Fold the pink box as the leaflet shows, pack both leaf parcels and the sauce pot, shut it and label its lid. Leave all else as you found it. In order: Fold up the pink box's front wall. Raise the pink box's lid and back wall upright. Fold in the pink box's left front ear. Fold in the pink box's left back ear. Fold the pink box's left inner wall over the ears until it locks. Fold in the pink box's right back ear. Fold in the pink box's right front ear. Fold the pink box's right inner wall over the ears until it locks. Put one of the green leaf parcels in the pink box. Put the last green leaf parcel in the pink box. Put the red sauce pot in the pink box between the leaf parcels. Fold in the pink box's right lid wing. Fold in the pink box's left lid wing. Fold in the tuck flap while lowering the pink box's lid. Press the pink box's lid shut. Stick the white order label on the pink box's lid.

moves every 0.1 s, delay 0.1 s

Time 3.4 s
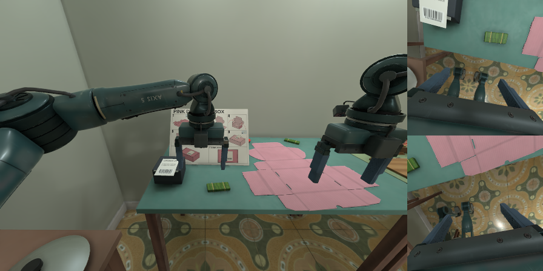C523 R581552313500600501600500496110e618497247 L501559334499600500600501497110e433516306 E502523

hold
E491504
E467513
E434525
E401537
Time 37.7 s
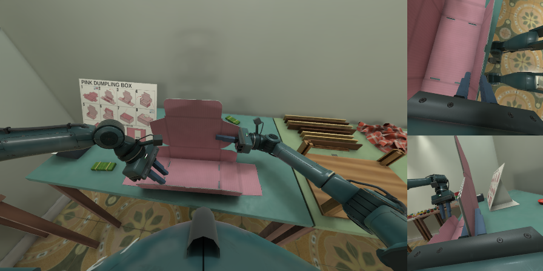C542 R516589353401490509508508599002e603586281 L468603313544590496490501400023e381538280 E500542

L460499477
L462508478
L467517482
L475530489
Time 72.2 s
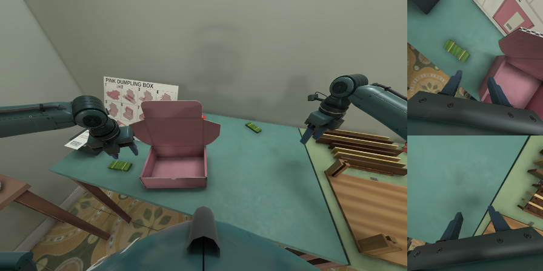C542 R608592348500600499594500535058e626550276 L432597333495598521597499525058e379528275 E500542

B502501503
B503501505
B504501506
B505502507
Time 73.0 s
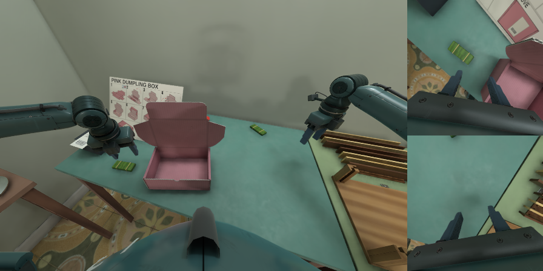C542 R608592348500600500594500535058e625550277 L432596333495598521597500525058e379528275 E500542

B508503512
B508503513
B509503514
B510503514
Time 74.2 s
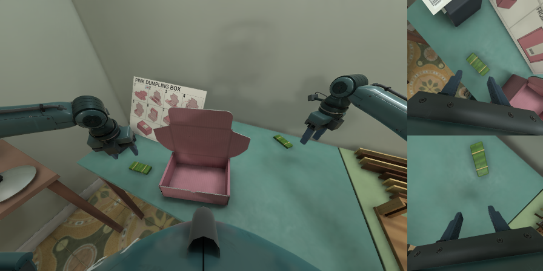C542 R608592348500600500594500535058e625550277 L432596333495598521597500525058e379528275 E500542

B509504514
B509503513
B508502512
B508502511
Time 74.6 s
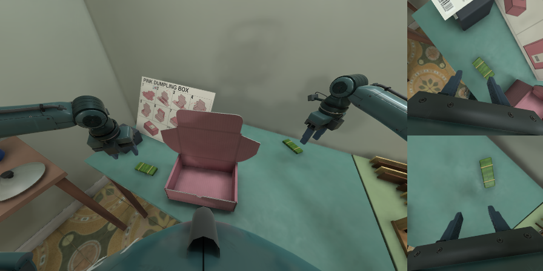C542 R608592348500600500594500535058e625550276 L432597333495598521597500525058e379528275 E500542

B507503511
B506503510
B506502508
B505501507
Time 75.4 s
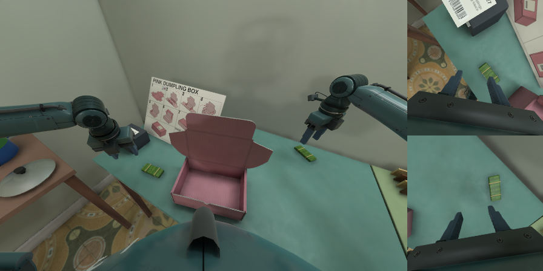C542 R608592348500600500594500535058e625550277 L432596333495598521597500525058e379528275 E500542

hold
hold
hold
hold
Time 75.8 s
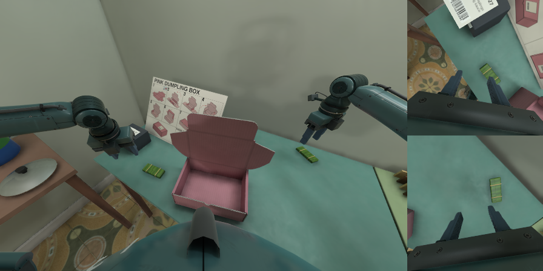C542 R608592348500600500594500535058e625550276 L432597333495598521597500525058e379528275 E500542

hold
hold
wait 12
R507505503 L505502500499493499500
R515510507500501500500 L510505501497486498500
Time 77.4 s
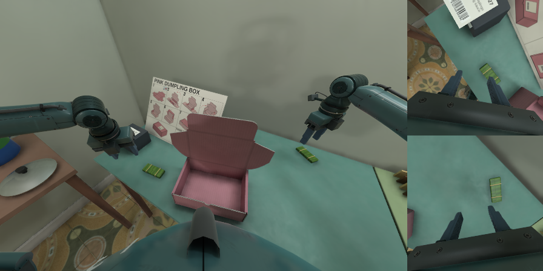C542 R608592348500600500594500535058e625550277 L432597333495598521596499526058e379528275 E500542

R524517512500502500500 L512506501497483497500
R529522514500502500500 L512505501497483497500
R528527513500502500500 L512505501497483497500
R525530512 L511505501497483497500
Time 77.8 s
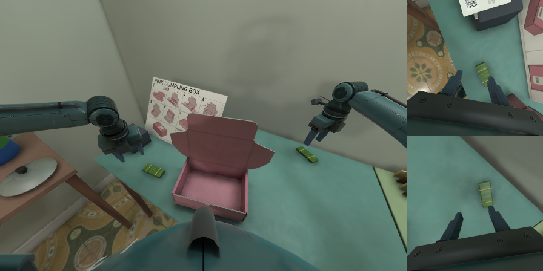C542 R619600354499600500595501532058e624551279 L438599333494599515587498550058e382528281 E500542

R519526509501501499500 L511505501497484497500
R512519506 L512505501497484497500e510498512
R505510503 L512506501497483498500
R502504501 L512507501497483498500
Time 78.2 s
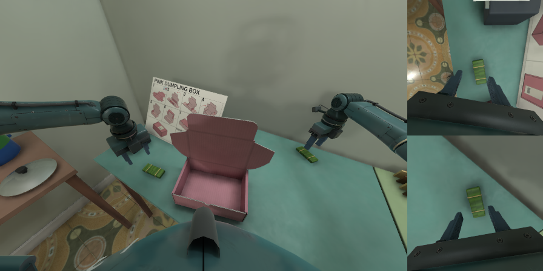C542 R626611357500600500595500531058e621555282 L443601334495600509571497570058e386529286 E500542

L512511500497484497500
L512515500497484497500
L512520501497483497500
L511521501497484497500
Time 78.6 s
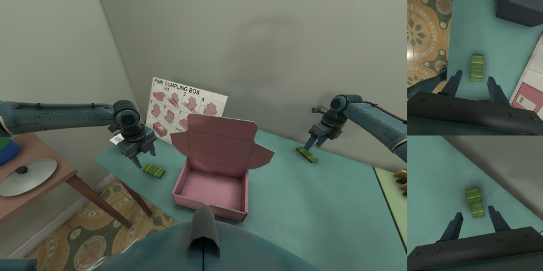C542 R626611357500600500595500531058e620555282 L448607334498600502551499586058e390530291 E500542

L507513501498491498500
hold
hold
hold
R500515500 L499516501
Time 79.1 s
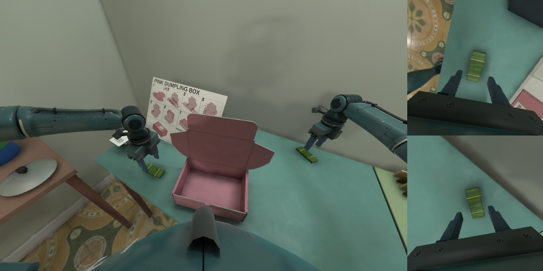C542 R626611357500600500595500531058e620555282 L450612334500600500541500591058e393534294 E500542

R501530501499501500500 L499531501e506511506
R500534501 L499533501
R500527500 L500526501
R500514499 L500515499
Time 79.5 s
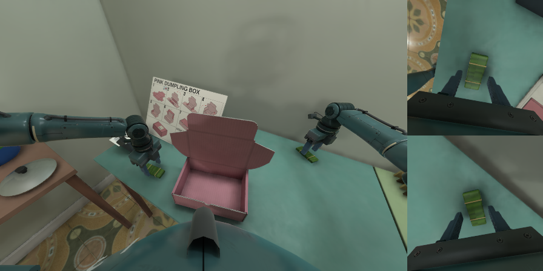C542 R626621357500600499595500530058e618559283 L450621335500600500541500591058e394537295 E500542

R500504500
hold
hold
R500500500500500500497 L500499501500500500497
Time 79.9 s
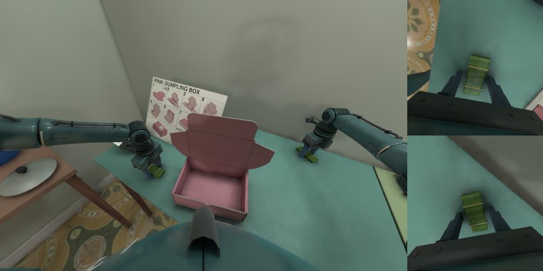C542 R626624357500600500595500530058e617560284 L450625335500600500541500591058e395539296 E500542

L500500501500500500496
R500500500500500500497 L500500500
L500500499500500500497
R500500500500500500497
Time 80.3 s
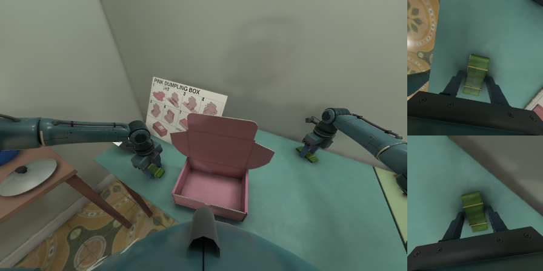C542 R626624357500600500595500530052e617560284 L450625335500600500541500591051e395539296 E500542

L500500500500500500497
R500500500500500500497
L500500500500500500497
R500500500500500500497
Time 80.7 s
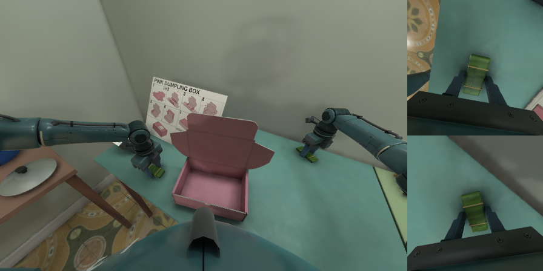C542 R626624357500600500595500530046e617560284 L450625335500600500541500591045e395539296 E500542

L500500500500500500497
R500500500500500500497
L500500500500500500497
R500500500500500500497
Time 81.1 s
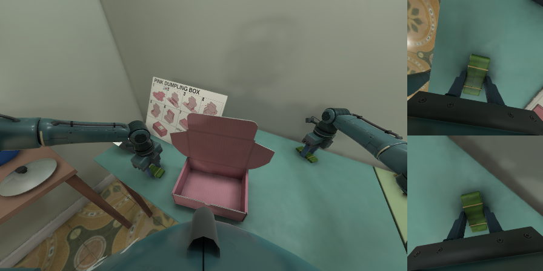C542 R626624357500600500595500530040e617560284 L450625335500600500541500591039e395539296 E500542

hold
L500500500500500500497
R500500500500500500497
hold
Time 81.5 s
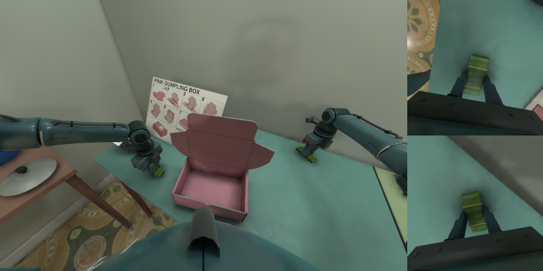C542 R626624357500600500595500530036e617560284 L450625335500600500541500591036e395539296 E500542

L500500500500500500497
hold
R500500500500500500497
R500500500500500500496
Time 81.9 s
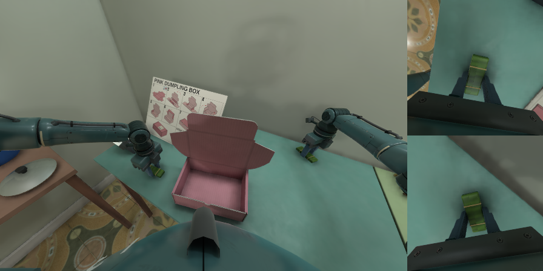C542 R626624357500600500595500530033e617560284 L450625335500600500541500591033e395539296 E500542

hold
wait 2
R500486500 L498486501
R500472500 L497473500500501500500
R495462498501501500500e510483494 L498472497500503500500
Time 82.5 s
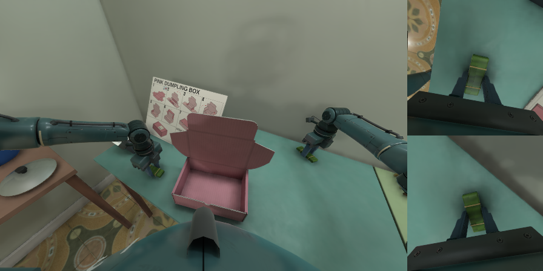C542 R626622357500600499595500530031e618559283 L450623335500600500541500591033e394538295 E500542

R487461494500502500500 L499477494500506500500
R475469486500504500500 L500482492500509500500
R462479480500506501500 L501487489500512500500
R456486476500507501500 L501489488500513500500e496492495
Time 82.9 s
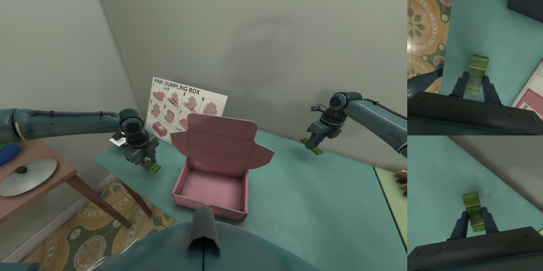C542 R620607354500600500596499527031e623554279 L449612333500600500549500587033e391534292 E500542

R453488475500507500500 L502489487500513500500
R453490474499508500500 L502489487500513500500
R455490473499508501500 L501489487500513500500
R458491469500507501500 L501489488499513500500
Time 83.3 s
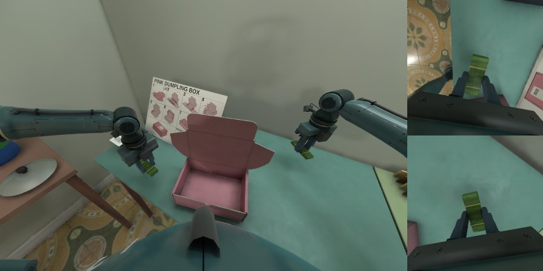C542 R601601343501600500599499516031e626553273 L450608327500600501565499576033e389531290 E500542

R462493465500507501500 L502489488499513500500
R467495461499507501500 L502490489500513500500
R472497457499507501500 L503491490500514500500
R476498452500507501500 L504492491500514500500
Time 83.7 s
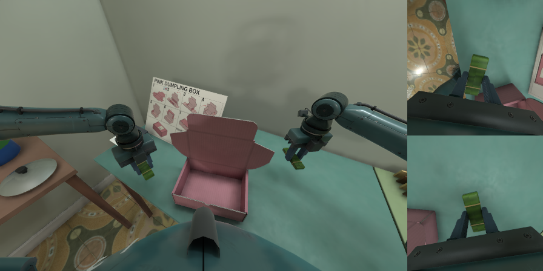C542 R584598328501600500600499506031e629553269 L451603322500600500579500561033e387529287 E500542

R479499451500506501500 L505493491500513500500
R477500455499506501500 L506495493500513500500
R474501461499506501500e501497497 L507496495499514500500
R469501472499506500500 L508498496499514500500e507496506
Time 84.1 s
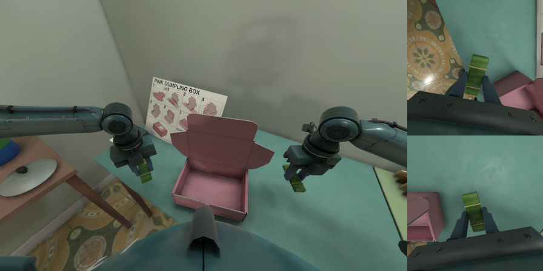C542 R574598308500600501600500496031e632551262 L453600318500600501590499544033e387529287 E500542

R464500483499506500500 L509499497500513500500e507494506
R457500494500506501500 L510499498500513500500
R452501503500506501500 L510500498500514500500
R448502510499505500500e459514553 L510500498500514500500
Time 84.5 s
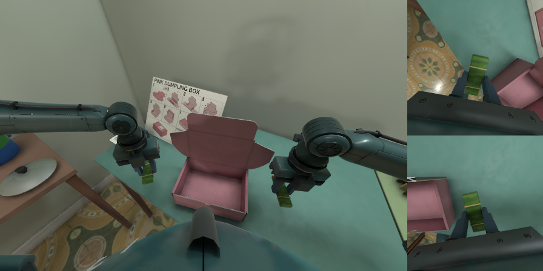C542 R558597300500600500599500487031e627555272 L457599317500600500597500524033e389526289 E500542

R447501514499505500500e456503551 L510500498500514500500
R447501514500506500500e455494546 L510499499500514500500
R450503513500505501500e456496537 L510499498500514500500
R460514512500504501500e464504524 L510500498500514500500
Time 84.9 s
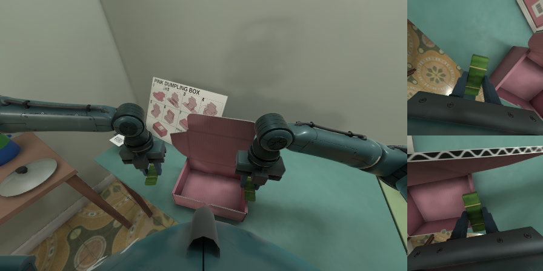C542 R536599305501600499598499479031e608558294 L461599316500600500600500502033e393526292 E500542

R473527510501503501500e477514510 L510500498500513500500
R488540508 L511499499500513500500
R498547505 L510499498500513500500
R501543503 L505500499500508500500
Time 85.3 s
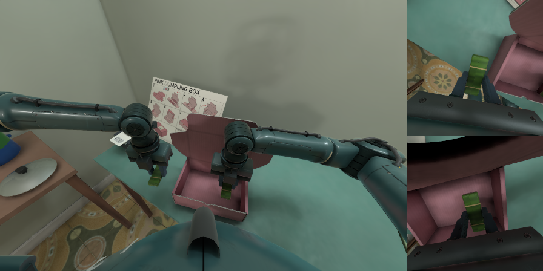C542 R523609310500600500597500474031e597563300 L466599315500600500598500482033e396526295 E500542

R501533501 L501500500
R501517500 L500500500
R501505500500500500500
hold
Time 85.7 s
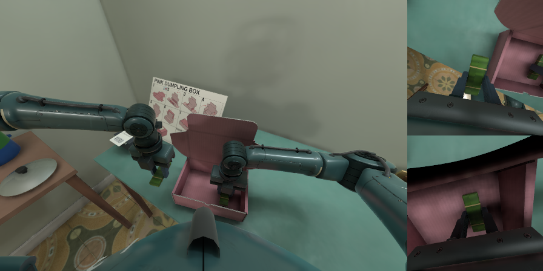C542 R523624311500600500597500474031e597570297 L467599315500600500597500475033e397526296 E500542

hold
R500499500500500500513
hold
R500500500
hold
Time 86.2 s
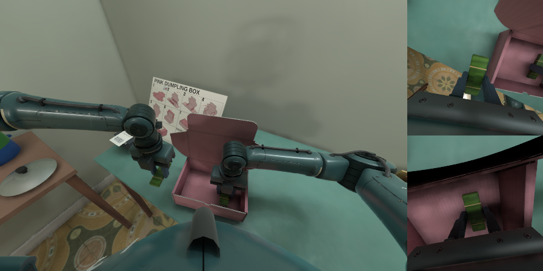C542 R523624311500600500597500474042e597570297 L467599315500600500597500475033e397526296 E500542

hold
hold
R500496499
R499476497
R498456495
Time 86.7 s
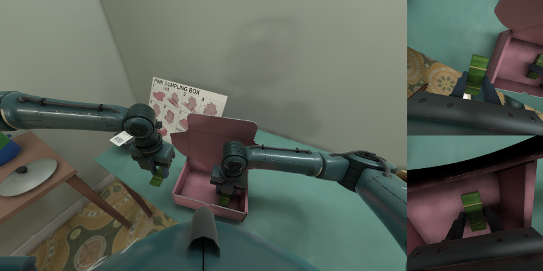C542 R523623310500600500597500474044e597569297 L467599315500600500597500475033e397526296 E500542

R499448492e499476511
R504451490500500500530
R522467489
R540485489
